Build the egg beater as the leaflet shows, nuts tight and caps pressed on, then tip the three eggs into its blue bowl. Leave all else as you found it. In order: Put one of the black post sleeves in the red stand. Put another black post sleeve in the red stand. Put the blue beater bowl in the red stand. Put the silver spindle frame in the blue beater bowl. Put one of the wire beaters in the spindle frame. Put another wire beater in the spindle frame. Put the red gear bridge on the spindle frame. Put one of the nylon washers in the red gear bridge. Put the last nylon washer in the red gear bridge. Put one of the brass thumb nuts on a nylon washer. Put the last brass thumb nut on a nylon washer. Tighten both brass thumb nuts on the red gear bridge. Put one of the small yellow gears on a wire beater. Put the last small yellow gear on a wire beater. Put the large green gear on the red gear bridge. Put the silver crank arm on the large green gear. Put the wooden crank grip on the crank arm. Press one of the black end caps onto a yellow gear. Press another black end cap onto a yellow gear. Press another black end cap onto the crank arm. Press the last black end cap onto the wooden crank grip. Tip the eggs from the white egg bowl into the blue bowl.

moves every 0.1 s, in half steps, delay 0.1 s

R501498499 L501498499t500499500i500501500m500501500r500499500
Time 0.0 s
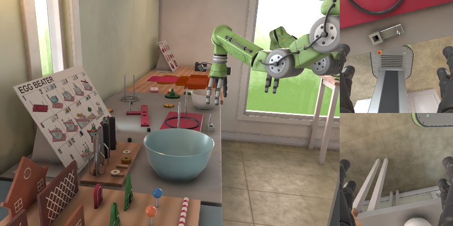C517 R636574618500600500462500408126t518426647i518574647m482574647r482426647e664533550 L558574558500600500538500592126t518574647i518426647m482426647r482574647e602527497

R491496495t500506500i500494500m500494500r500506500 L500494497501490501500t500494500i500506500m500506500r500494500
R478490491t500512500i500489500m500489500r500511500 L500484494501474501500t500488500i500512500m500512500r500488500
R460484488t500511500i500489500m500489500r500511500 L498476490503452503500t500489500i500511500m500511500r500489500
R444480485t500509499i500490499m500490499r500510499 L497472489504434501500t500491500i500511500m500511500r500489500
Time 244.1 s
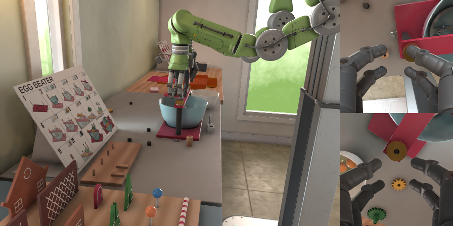C517 R523563602500600500411500455045t519470646i518530646m482530646r482471646e595527592 L515561517499600501523500597027t519521647i518479647m482478647r482521647e588513496

R455566583500492500500 L484476422499400499500
R460580574501492501500 L486476426499398499500
R466586569501494501500 L490476430500398500500
R471588560500496503500 L492476431500400500500
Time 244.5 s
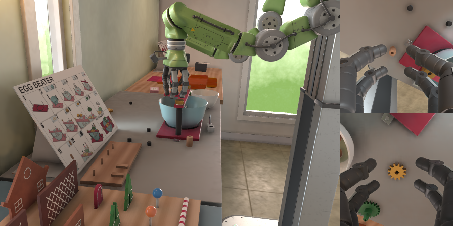C517 R513576619501600500413500451055t519465646i518535646m482535646r482465646e585529598 L511556501500600500453500588027t519521647i518479647m482479647r482521647e586513493

R475580552500496503500 L492478431499400499500
R481564539 L491480433499400499500
R487542526 L492482434499400499500
R493522510 L493482432497398500500
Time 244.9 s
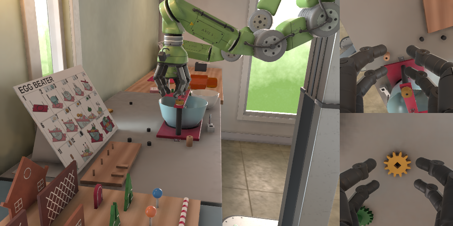C517 R507592631501600499414500448055t519465646i518535646m482535646r482465646e579528603 L509552487500600501406500534027t519521647i518479647m482479647r482521647e582513490

L495482434497398500500
R501498499 L496482432500400500500
R504496498501500501500 L496482429500400500500
R503498500 L495482428500400500500
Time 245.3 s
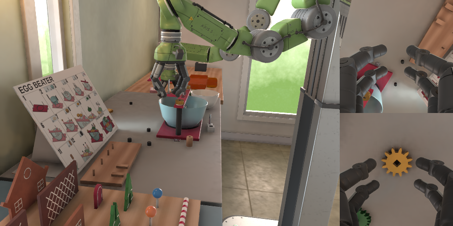C517 R506595632500600500414500448055t519465646i518535646m482535646r482465646e578528604 L507548473500600500407500462027t519521647i518479647m482479647r482521647e578513486

L496482427500400500500
L496482424500398500500
L497484419499400499500
L498484415499404499500
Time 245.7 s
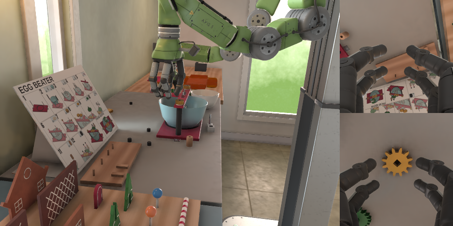C517 R506595632500600500414500448055t519465646i518535646m482535646r482465646e579528604 L506545457500600501457501410027t519521647i518479647m482479647r482521647e574510481

L500484416499412501500
L502486429499430501500
L501490448497452500500
L501492474497476500500
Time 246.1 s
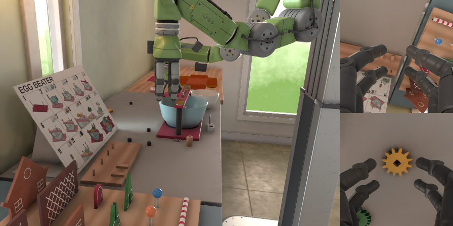C517 R506595632500600500414500448055t519465646i518535646m482535646r482465646e579528604 L505542440500600501517501401027t519521647i518479647m482479647r482521647e569508474

L503496494
hold
Re497484500 Le510458504
Le507458507
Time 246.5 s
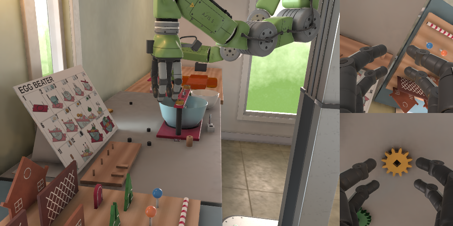C517 R506595632500600500414500448055t519465646i518535646m482535646r482465646e579528604 L505542437500600500528500404027t519521647i518479647m482479647r482521647e568507472

hold
hold
R501512499
R500526497
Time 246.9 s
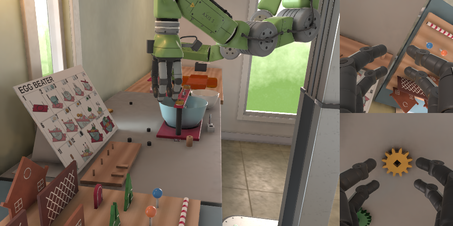C517 R506595632500600500414500448055t519465646i518535646m482535646r482465646e579526604 L505542437500600500527500404027t519521647i518479647m482479647r482521647e568507472

R500534497
R501532499
R503526500
R503518500
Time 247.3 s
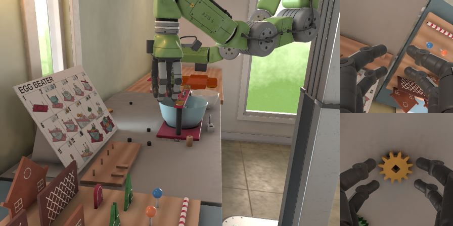C517 R506601632500600500414500448055t519465646i518535646m482535646r482465646e578527604 L505542437500600500527500404027t519521647i518479647m482479647r482521647e568507472

R501510501
R501506501
hold
R503500500
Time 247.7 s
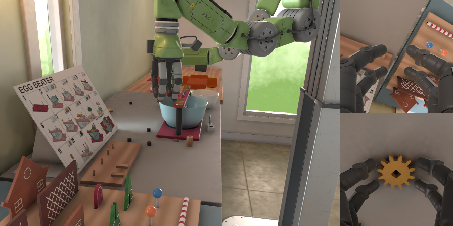C517 R506604632500600500414500448055t519465646i518535646m482535646r482465646e577527604 L505542437500600500527500404027t519521647i518479647m482479647r482521647e568507472

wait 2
Rt500502500i500498500m500498500r500502500
Rt500504500i500495500m500495500r500504500
Rr500504500
Rt500504500i500495500m500495500r500505500
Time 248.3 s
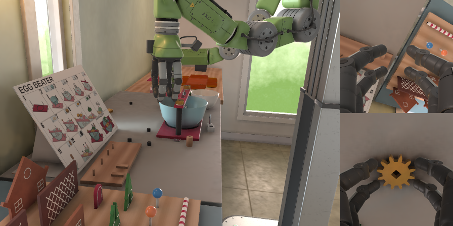C517 R506604632500600500414500448050t519467646i518533646m482533646r482467646e577527604 L505542437500600500527500404027t519521647i518479647m482479647r482521647e568507472

Rt500504500i500495500m500495500r500504500
Rt500504500r500504500
Rt500504500i500496500m500496500r500504500
Rt500504500i500496500m500496500r500504500
Rt500501500
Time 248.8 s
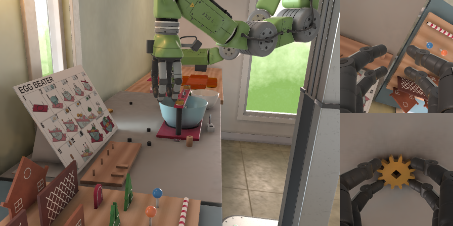C517 R506604632500600500414500448039t519472646i518528647m482527647r482472646e577527604 L505542437500600500527500404027t519521647i518479647m482479647r482521647e568507472

Rt500506498i500489497m500489497r500510497
Rt500512496i500482494m500482494r500518494
Rt500514496i500480494m500480494r500520494
R501496501i500481494m500481494
R501482501
R501466499
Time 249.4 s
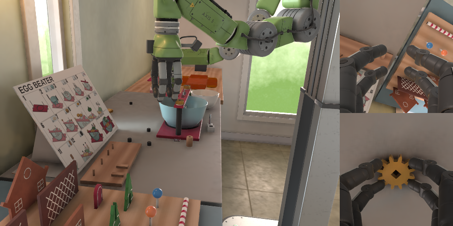C517 R506604632500600500414500448036t518474646i518525646m482525646r482474646e577527604 L505542437500600500527500404027t519521647i518479647m482479647r482521647e568507472

R501458487
R500454473
R497442452500494500500
R496428435500486500500
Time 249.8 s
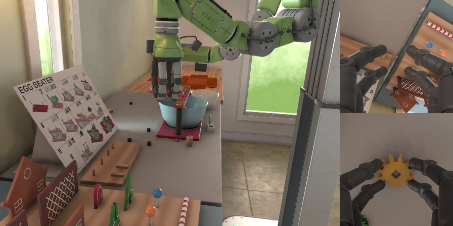C517 R506596629499600500414500448036t518474646i518525646m482525646r482474646e579527603 L505542437500600499527500404027t519521647i518479647m482479647r482521647e568507472

R500420422500472500500
R505416419499460499500
R514416416499452499500
R521418414500446497500
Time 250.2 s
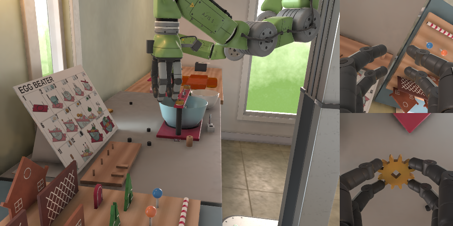C517 R506581614499600501425499434036t518474646i518525646m482525646r482474646e581526597 L505542437500600500527500404027t519521647i518479647m482479647r482521647e568507472

R530424412500444497500
R537430410499444499500
R541440406499446499500
R541450403499450499500
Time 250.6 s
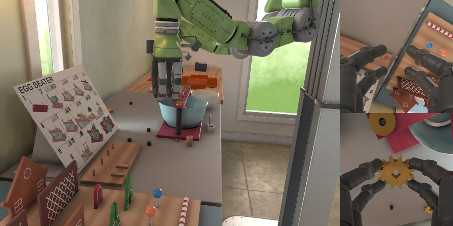C517 R511565596499600500456500410036t518474646i518525646m482525646r482474646e586523591 L505542437500600500527500404027t519521647i518479647m482479647r482521647e568507472

R530468398500460497500
R513486399500472497500
R498500418499486499500
R491506444
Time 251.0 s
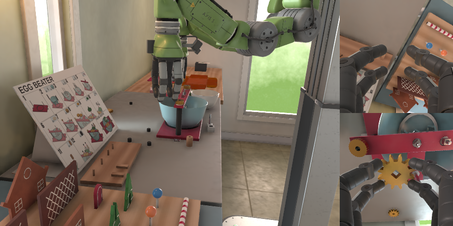C517 R517558575500600501483501401036t518474646i518525646m482525646r482474646e589520585 L505542437500600500527500404027t519521647i518479647m482479647r482521647e568507472

R493506472
hold
hold
hold
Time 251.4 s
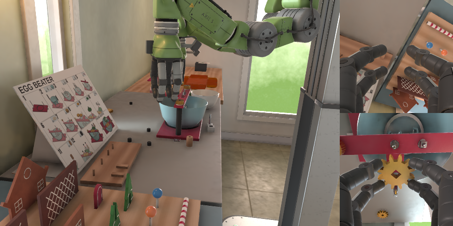C517 R515559567500600500485500401036t518474646i518525646m482525646r482474646e587520583 L505542437500600500527500404027t519521647i518479647m482479647r482521647e568507472

hold
hold
R500498503
hold
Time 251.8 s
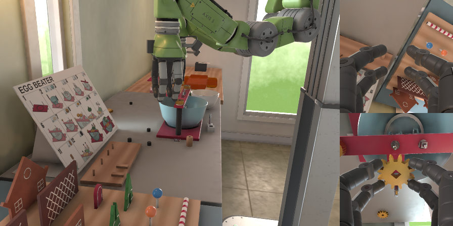C517 R515559567500600500485500401036t518474646i518525646m482525646r482474646e587520583 L505542437500600500527500404027t519521647i518479647m482479647r482521647e568507472

hold
hold
R523506502
R540514498500502500500
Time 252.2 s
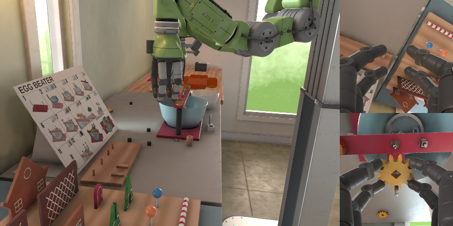C517 R515559567500600500485500401036t518474646i518525646m482525646r482474646e587520583 L505542437500600500527500404027t519521647i518479647m482479647r482521647e568507472

R545520497500504500500
R537520498500504500500
R523520499
R508520500
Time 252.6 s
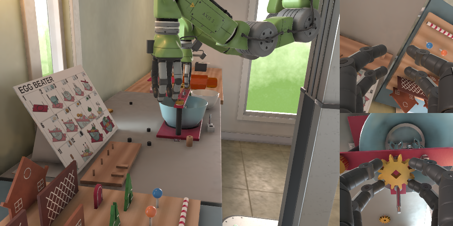C517 R522562567499600500483500402036t518474646i518525646m482525646r482474646e594524584 L505542437500600500527500404027t519521647i518479647m482479647r482521647e568507472

R501518501
R501516501
hold
R503502503
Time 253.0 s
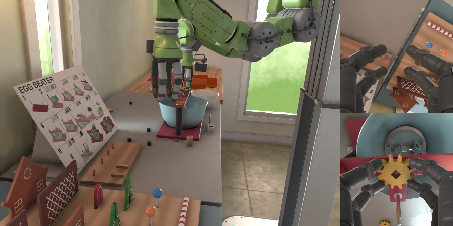C517 R523566566500600500482500402036t518474646i518525646m482525646r482474646e595526584 L505542437500600500527500404027t519521647i518479647m482479647r482521647e568507472

hold
hold
hold
R500504500
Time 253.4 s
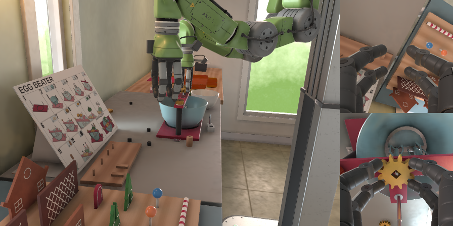C517 R523567566500600500482500402036t518474646i518525646m482525646r482474646e595526584 L505542437500600500527500404027t519521647i518479647m482479647r482521647e568507472

R500508500
R503510500
R501508501
R501508501
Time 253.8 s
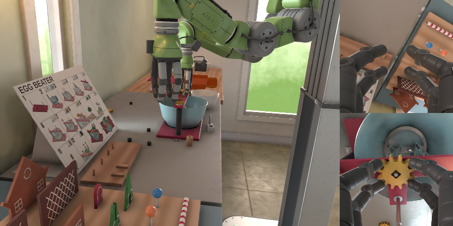C517 R523568566500600500483500402036t518474646i518525646m482525646r482474646e595527584 L505542437500600500527500404027t519521647i518479647m482479647r482521647e568507472

R503508503
R503506503
hold
hold
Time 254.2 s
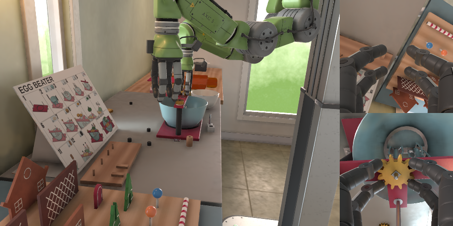C517 R523570566500600500483500402036t518474646i518525646m482525646r482474646e596527584 L505542437500600500527500404027t519521647i518479647m482479647r482521647e568507472

Rt500508498i500488497m500488497r500512497
R501498501t500502500i500497500m500497500r500503500
Rt500499500i500501500m500501500r500499500
R503496503t500499500i500501500m500501500r500499500
R503480503t500498500i500502500m500502500r500498500
R499460501t500498500i500502500m500502500r500498500
R482444502t500493500i500507500m500508500r500493500
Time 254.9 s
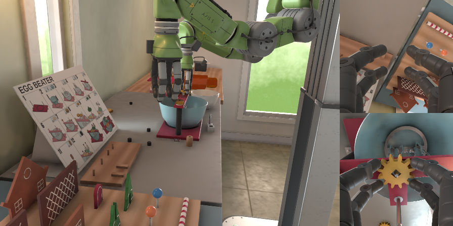C517 R523567566500600500483500402041t518471646i518528646m482528647r482471646e595527584 L505542437500600500527500404027t519521647i518479647m482479647r482521647e568507472

R459438507t500491500i500511500m500511500r500490500
R424448513500496508500t500492500
R400468518501492517500
R394504526501488523500
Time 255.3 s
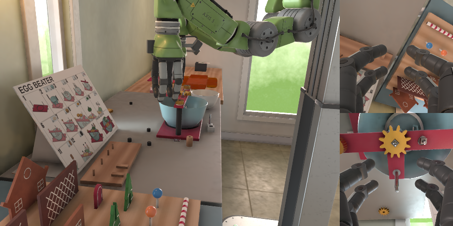C517 R511556568496600500484500401060t518462646i518538647m482538647r482462646e587520583 L505542437500600500527500404027t519521647i518479647m482479647r482521647e568507472

R398536533501486525500
R412562542502486528500
R425576548502486531500
R435580555502488528500
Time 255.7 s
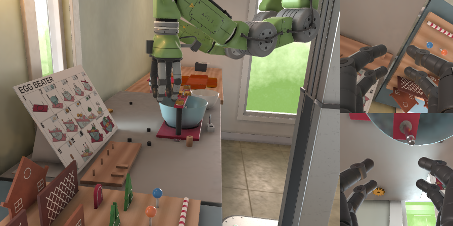C517 R490565575480598501494499400062t518461646i518539646m482539646r482461646e577523584 L505542437500600500527500404027t519521647i518479647m482479647r482521647e568507472

R441574557501490525500
R453558549501494517500
R468542536501498511500
R484522518
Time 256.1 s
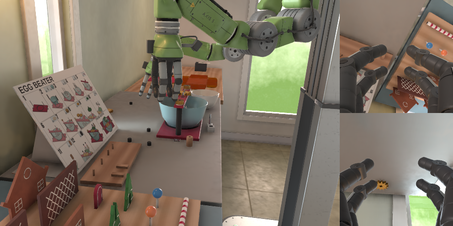C517 R478578585467595500501500400062t518461646i518539646m482539646r482461646e576526587 L505542437500600500527500404027t519521647i518479647m482479647r482521647e568507472

hold
hold
R504498501
hold
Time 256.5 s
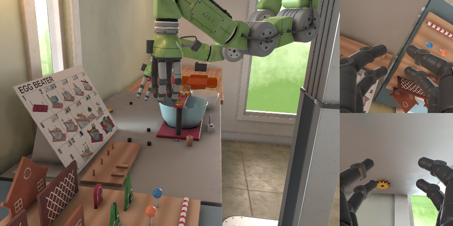C517 R477581586466594500500500400062t518461646i518539646m482539646r482461646e576527588 L505542437500600500527500404027t519521647i518479647m482479647r482521647e568507472

Re494484500
Re494484500
hold
B502500500
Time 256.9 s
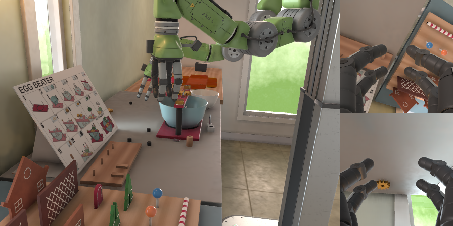C517 R477581586465594500500500400062t518461646i518539646m482539646r482461646e576526588 L505542437500600500527500404027t519521647i518479647m482479647r482521647e568507472

B509499500
Re494490500 B519497500
Re494488500 B530496500
B538495499
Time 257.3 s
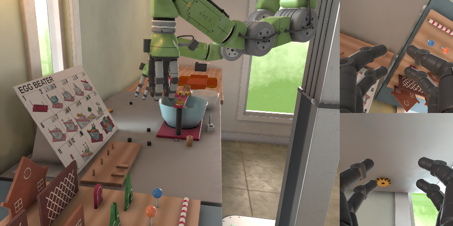C517 R473580587465594500500500400062t518461646i518539646m482539646r482461646e572526589 L501541438499600500527500404027t519521647i518479647m482479647r482521647e564507473

Re497490500 B545494499
B549494499
B551494499
Re497490500 B550493499
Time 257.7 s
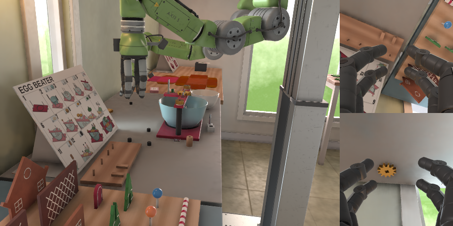C517 R453581593466594500500500400062t518461646i518539646m482539646r482461646e555526594 L481542444500600499527500404027t519521647i518479647m482479647r482521647e547507478

Re497490500 B547493499
B543494499
B537496499
B528497500
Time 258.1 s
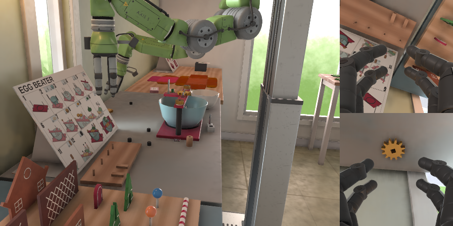C517 R435581599466594500500500400062t518461646i518539646m482539646r482461646e536526600 L462542449500600499527500404027t519521647i518479647m482479647r482521647e528507484

B518498500
B508498500
Re492488500 L510496498501500501500
hold
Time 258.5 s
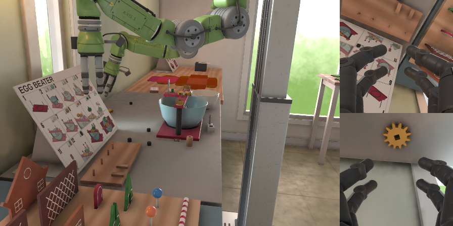C517 R428581601466594500500500400062t518461646i518539646m482539646r482461646e528526602 L455542451500600500527500404027t519521647i518479647m482479647r482521647e520507486

L506496503
hold
Re492488500
hold
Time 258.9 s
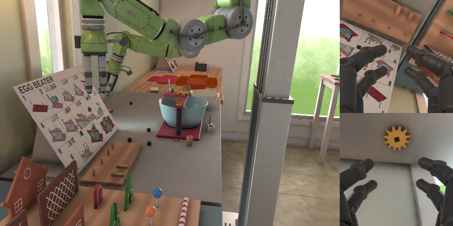C517 R430580601465594500500500400062t518461646i518539646m482539646r482461646e528526602 L457541451500600500527500404027t519521647i518479647m482479647r482521647e520507486

hold
hold
hold
R518510495
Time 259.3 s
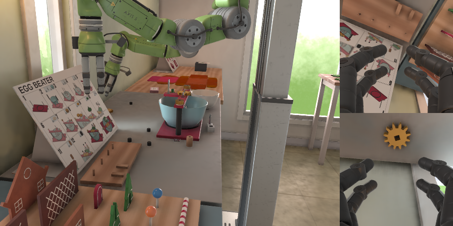C517 R429581601465594500500500400062t518461646i518539646m482539646r482461646e528525602 L456542451500600500527500404027t519521647i518479647m482479647r482521647e519507486

R526528489
R521546492
R507554501
R493548507
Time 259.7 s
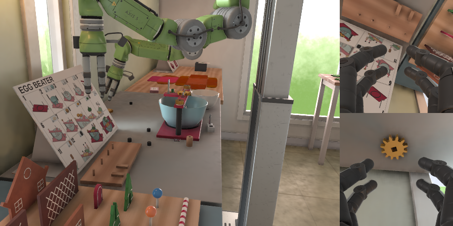C517 R432587599465594500500500400062t518461646i518539646m482539646r482461646e531527602 L456542451500600500527500404027t519521647i518479647m482479647r482521647e519507486

R484536509
R486516506
hold
hold
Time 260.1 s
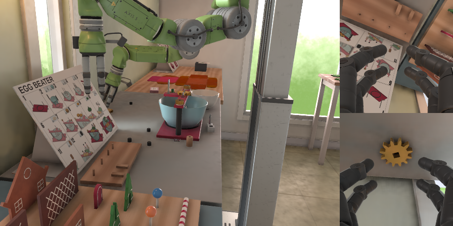C517 R430594600466594500500500400062t518461646i518539646m482539646r482461646e528527602 L456542451500600500527500404027t519521647i518479647m482479647r482521647e519507486

hold
hold
R501498501500498500500
R499506501
